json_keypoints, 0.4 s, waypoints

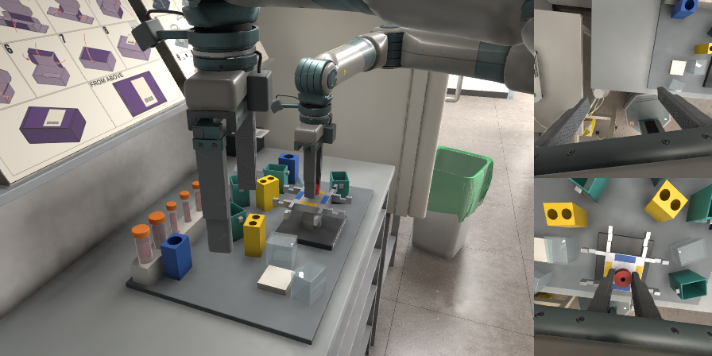R 567 -238 1024, 0 -1 -100, -24 -97 1, 30. L 635 204 1231, 0 0 -100, 0 -100 0, 128. Base. Camera 523 620 1484, 15 -88 -45, -99 -16 -2
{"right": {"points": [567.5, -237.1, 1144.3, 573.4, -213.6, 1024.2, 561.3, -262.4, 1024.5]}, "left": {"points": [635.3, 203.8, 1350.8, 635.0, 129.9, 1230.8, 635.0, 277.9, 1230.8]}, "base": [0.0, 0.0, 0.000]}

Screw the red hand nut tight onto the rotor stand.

{"right": {"points": [567.8, -237.6, 1140.2, 579.6, -221.9, 1020.1, 555.4, -254.3, 1020.3]}, "left": {"points": [635.3, 204.0, 1350.8, 635.2, 129.9, 1230.8, 635.1, 277.9, 1230.7]}}
